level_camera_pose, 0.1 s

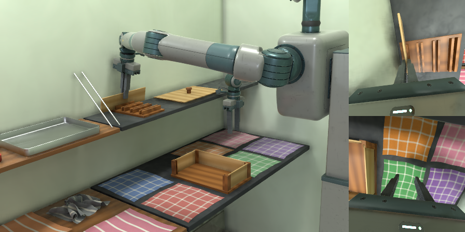R 280 659 2047, 0 100 0, 64 0 77, 55. L -246 421 1878, -15 98 13, 76 20 -62, 6. Base. Camera 816, -1 27 96, 100 4 0
R570665762500600500564500577055 L438605720485598513576520438006 B500500500

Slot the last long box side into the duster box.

L440605718488599510577515438006
